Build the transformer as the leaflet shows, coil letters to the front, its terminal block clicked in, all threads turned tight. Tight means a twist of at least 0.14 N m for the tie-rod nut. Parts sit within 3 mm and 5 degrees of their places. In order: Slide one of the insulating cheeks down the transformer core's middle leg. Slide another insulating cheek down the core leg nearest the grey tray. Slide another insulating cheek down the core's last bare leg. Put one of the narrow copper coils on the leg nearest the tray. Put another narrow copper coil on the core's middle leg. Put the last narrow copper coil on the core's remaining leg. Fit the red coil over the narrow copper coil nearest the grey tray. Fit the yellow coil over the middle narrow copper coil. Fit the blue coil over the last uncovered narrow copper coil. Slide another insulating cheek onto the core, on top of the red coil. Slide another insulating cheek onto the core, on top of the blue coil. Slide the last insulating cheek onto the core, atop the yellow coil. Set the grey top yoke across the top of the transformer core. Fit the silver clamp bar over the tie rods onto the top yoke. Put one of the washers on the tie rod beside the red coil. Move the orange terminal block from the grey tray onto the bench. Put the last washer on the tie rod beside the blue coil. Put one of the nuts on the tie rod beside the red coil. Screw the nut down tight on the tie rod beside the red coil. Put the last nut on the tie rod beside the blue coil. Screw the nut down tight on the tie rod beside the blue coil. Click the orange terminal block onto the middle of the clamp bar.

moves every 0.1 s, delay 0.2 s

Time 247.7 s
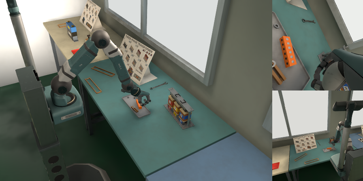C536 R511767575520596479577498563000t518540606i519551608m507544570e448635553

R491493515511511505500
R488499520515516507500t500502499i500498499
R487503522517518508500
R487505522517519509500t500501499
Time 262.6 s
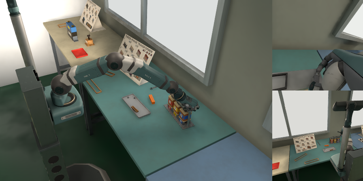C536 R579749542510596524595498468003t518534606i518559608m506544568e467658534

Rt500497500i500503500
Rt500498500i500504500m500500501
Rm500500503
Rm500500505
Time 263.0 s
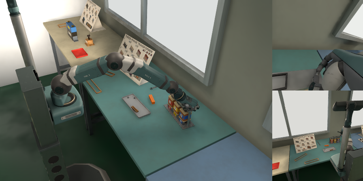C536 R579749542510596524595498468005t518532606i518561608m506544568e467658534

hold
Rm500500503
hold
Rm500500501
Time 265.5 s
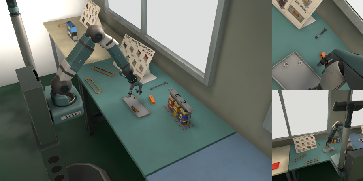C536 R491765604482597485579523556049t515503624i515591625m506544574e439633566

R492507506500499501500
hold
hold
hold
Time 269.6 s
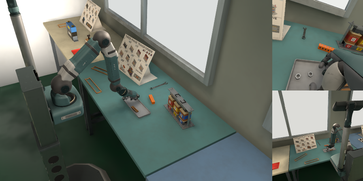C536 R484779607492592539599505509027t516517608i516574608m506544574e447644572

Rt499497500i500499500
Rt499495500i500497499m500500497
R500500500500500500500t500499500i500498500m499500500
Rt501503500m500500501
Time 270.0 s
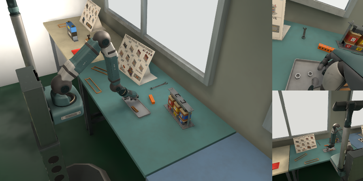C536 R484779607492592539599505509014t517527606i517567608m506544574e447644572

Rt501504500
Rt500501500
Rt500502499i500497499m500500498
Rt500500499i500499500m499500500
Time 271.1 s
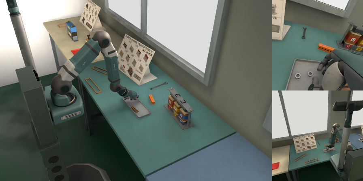C536 R484779607492592539599505509010t518529606i518565607m506544574e447644572

R501506508502501500500
R501507508502501500500
R501507507
R500508504501500500500
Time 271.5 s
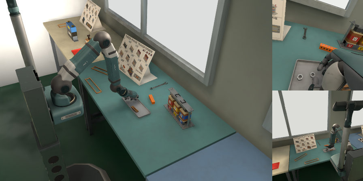C536 R484781609492591540600505508010t517529607i518565607m506544574e447645573

R499508501t500505500i500495500
hold
hold
Ri500495500
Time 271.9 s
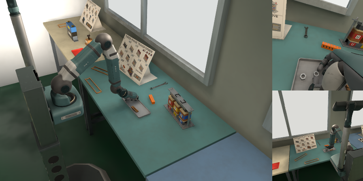C536 R484784611492591541600505508007t517531607i518563608m506544574e449649575

Rt500501500
Rt500501500i500495500
Rt500498499i500499499
Rt501501498i501498498m500500498
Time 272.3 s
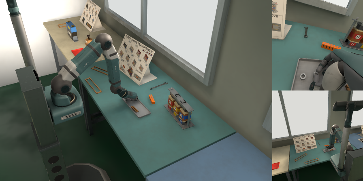C536 R485784611492591541600505508002t517534607i518558608m506544574e449649575

Rt501502498i501498498m500500497
Ri500497499m500500497
Rt500501500i500498500m500500497
Rm500500497
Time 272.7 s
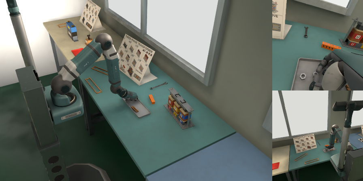C536 R484784611492591541600505508002t518534606i519558607m506544572e449649575

Rm500500497
R504496499500501500500i500498499
R511484497500502500500
R522472495500504500500t499502499i500497499
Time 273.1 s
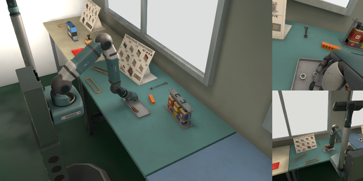C536 R485783611492591541600505508002t518534606i519557608m506544568e449648575

R535467491500506500500
R546467488500507500500
R551468486500508500500
R552469486500508500500
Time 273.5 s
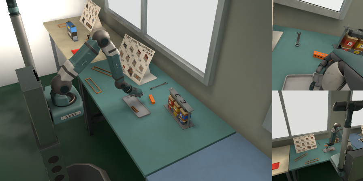C536 R496772608495591542600505501001t518534606i518557608m506544568e447642569

R552468485500507500500
R553468485500507500500
R553469485500506500500
R551471485500506500500
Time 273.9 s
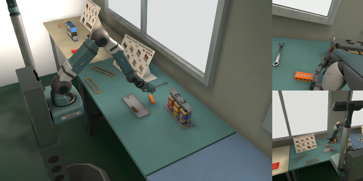C536 R519758603499591542599505490001t517534606i518557608m506544568e446637561

R548472486500505499500
R544476487500504499500
R539484488500504500500
R533491490500503500500
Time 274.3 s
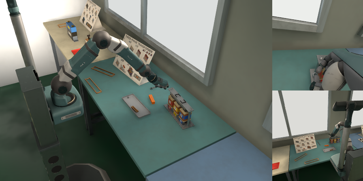C536 R543744597503591542598505481001t517534606i518557608m506544568e450638555

R525498492500502499500
R516502495500502499500
R508502497
hold
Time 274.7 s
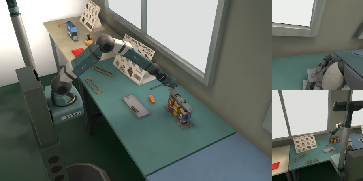C536 R553743594505591542597506477001t517534606i518557608m506544568e454642554

hold
hold
hold
hold
hold
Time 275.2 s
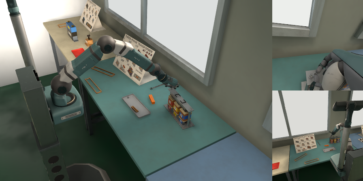C536 R554743594505591542597505477001t517534606i518557608m506544568e455643554

R502500503
R503500505500499500500
R503502506
R503503505
hold
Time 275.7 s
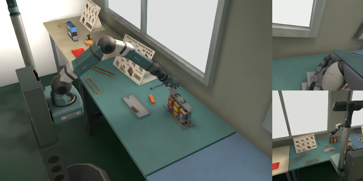C536 R555743595505591542597505477001t517534606i518557608m506544568e455644554

hold
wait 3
R500501501
R500503501
R500504500
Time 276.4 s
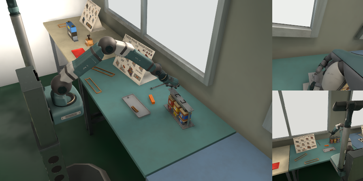C536 R556744596505591542597505478001t517534606i518557608m506544568e456645555

R500503500
R500503500
R500504500
hold
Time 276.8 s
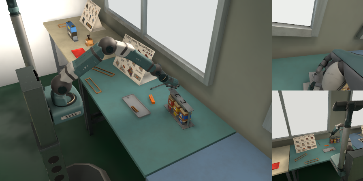C536 R556745596505591542597505478001t517534606i518557608m506544568e456646555

hold
hold
R499496500
R499493500i501496498
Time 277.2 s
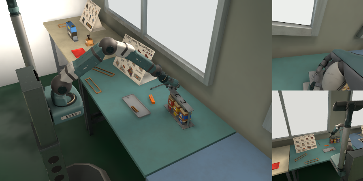C536 R556746596505591542597505478001t517534606i518557608m506544568e457646555

R499491500t501502499
R500492500
R501495500t500504501i500497501m500500507
hold
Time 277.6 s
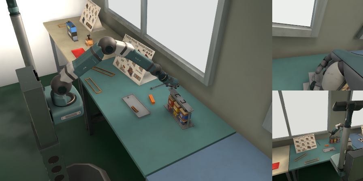C536 R556743596505591542597505478000t517536605i519554607m506544568e456645555

R500500500t500503501m500500505
R500500500t500504500
Rt500504500
Rt500501499i500498499
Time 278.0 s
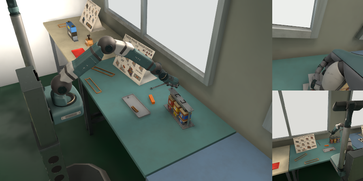C536 R556742596505591542597505478000t518540607i519552608m506543574e456644555

Rt501501498i501496498m500500497
hold
Rt500502499
Rt500501499i500499499
Rt500497500i499505500m500500501
R500501500497496500500t500492502i498511500m500500502
R500503501492490499500t500492501i499511500
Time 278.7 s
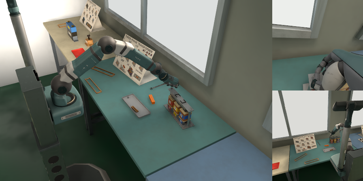C536 R556742596505591542597505478000t518539606i519551608m507543571e456644555

R500504502489487498500t500494500i499508500m500500502
R500505502489486498500
R500504501488485498500
R500505500488485498500
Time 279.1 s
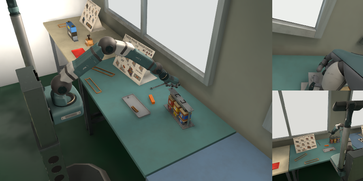C536 R556744596502594533599502489006t518532607i518562607m507543573e456646555

R501505499489485498500
R500505499489485498500
R501504498489485498500
R501505498489485498500
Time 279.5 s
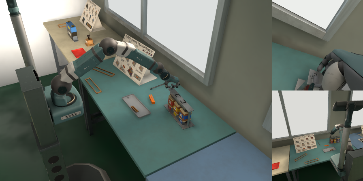C536 R556746595499599516599499511007t518531606i518563608m507543574e458648556

R500504498492489499500
hold
R500500500499499500500
hold
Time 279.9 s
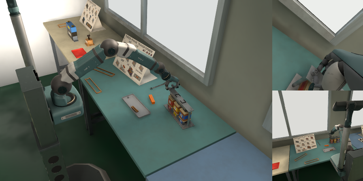C536 R556748594500600501595500531007t518531606i518563608m507543574e459649557

hold
R503500501
R506500503
R506500505
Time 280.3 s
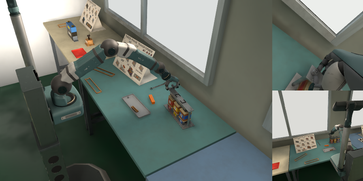C536 R556748594500600500595500533007t518531606i518563608m507543574e459650557

R503500506501500500500
R500499507
R499500508501500500500
R497500506t502502499
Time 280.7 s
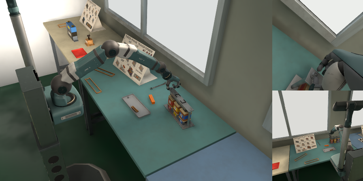C536 R558748596500600500595500532009t516529607i518563608m507543574e459652558

R494500502
R492500498t501502499
R491500496
R493499495t499500500
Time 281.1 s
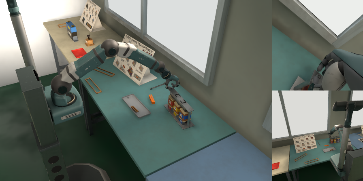C536 R556748598500600501595500532007t518531607i518563608m507543574e459650558

R498500493
R501500492499500500500i500498500
R502500491
R503500493i500496499
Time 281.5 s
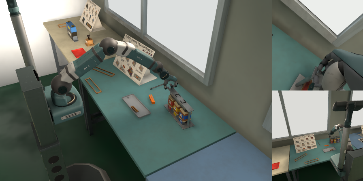C536 R554748596500600501595500532008t518531606i518566608m507543574e457648558

R506501497i500495499
R509501501i501496499
R510500504500500500500
R506500505i500501500
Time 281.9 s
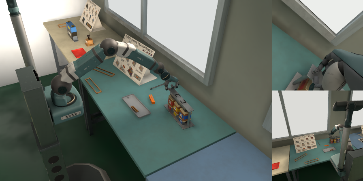C536 R556748594500600500595500532007t517531606i518563608m507543574e459650557

R502500506501500500500
R500499507t501501500
R499500508
R497500506501500500500t503502499
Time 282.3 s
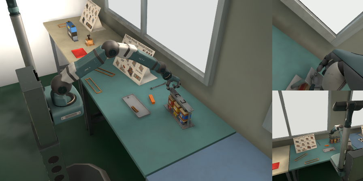C536 R558748595500600500595500532008t516530607i518562608m507543574e460652558

R494500503t503502498
R491500499t502502498
R490500496
R494499494t499500500
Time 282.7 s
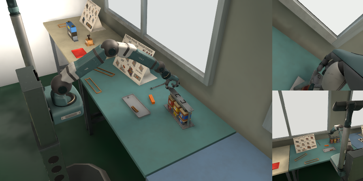C536 R556748598500600501595500532007t518531606i518563608m507543574e458650558

R498500493499500500500
R501500492
R502500491
R504501493499500500500i500496499
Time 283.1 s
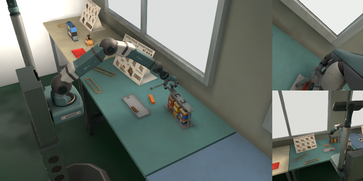C536 R554748596500600501595500532008t518531606i518566609m507543574e457648557

R507501496i500495498
R508500501
R509500504
R506500506i500501500
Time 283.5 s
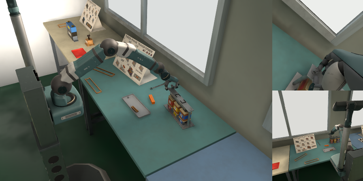C536 R556748594500600500595500532007t518531606i518562608m507543574e459650557

R502500506501500500500
R500499507t501501500
R499500508501500500500
R497500506t502502499
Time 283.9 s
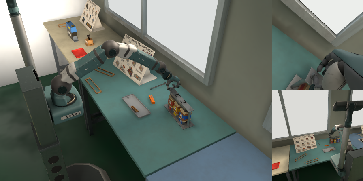C536 R558748595500600500595500532008t516530607i518562607m507543574e460652558

R494500502
R492500498t501502499
R491499496
R493499495t500499500
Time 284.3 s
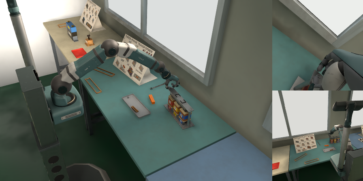C536 R556748598500600501595500532007t518531606i518563607m507543574e458650558

R497500493t500499500
R500501491
R502501490499500500500i500496499
R504501493i500495499
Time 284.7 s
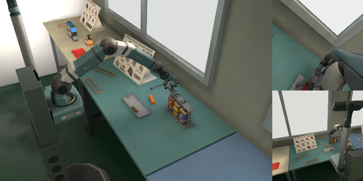C536 R554748597500600501595499532009t518531606i518566608m507543574e457648558

R506500497i500494499
R506500499
hold
R501500500500500500500i500501500
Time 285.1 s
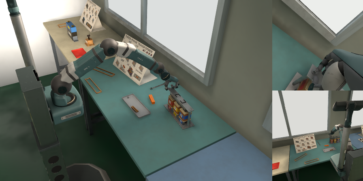C536 R556748594500600500595500532008t518530606i518563608m507543574e458649557

Ri500502500
R500500500
R502500501
R505500504
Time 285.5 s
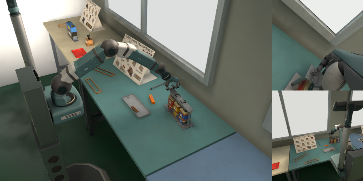C536 R557748594500600500595500532007t518531606i518562608m507543574e459650557

R505500506
R502500507501500500500
R500500507t500501500
R499500508501500500500
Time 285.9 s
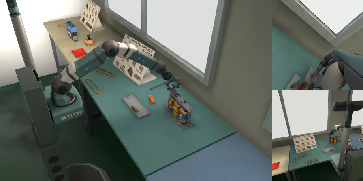C536 R558748595500600500595500532008t518530607i518563608m507543574e459651557

R497500506t501502499
R494500502
R491500498t501502499
R490500496t500501500
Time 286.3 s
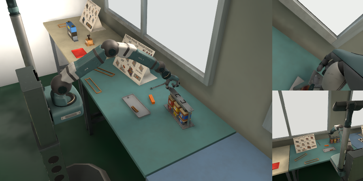C536 R557748598500600501595500532008t517530607i518563608m507543574e459650558

R494500494
R498501493499500501500
R500501491t500499500
R501501490i500496499
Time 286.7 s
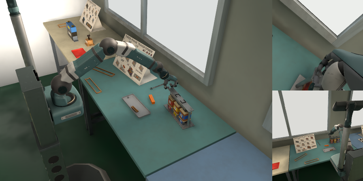C536 R554748597500600501595499532008t518531606i518565608m507543574e457648558

R504501493499500500500
R507500497i500494498
R508500500
R509500503
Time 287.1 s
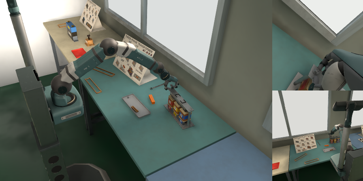C536 R555748594500600500595500532008t518531606i518565608m507543574e458649557

R506500505501500500500i500501500
R502500507i500502501
R500500507501500500500
R499500507t501502499
